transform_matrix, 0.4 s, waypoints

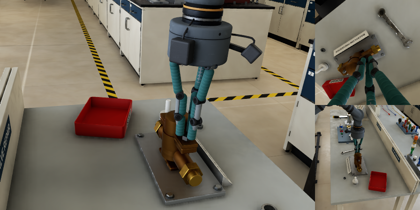R 620 174 110, 1 -1 -100, -21 98 -1, 12. Camera 837 646 396, -28 -86 -42, -96 29 6
matrix: -0.977 -0.215 0.012 0.620 -0.215 0.977 -0.006 0.174 -0.010 -0.009 -1.000 0.110; gripper: 0.012

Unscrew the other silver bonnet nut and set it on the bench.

matrix: -0.427 -0.904 0.003 0.620 -0.904 0.427 -0.001 0.174 0.000 -0.003 -1.000 0.104
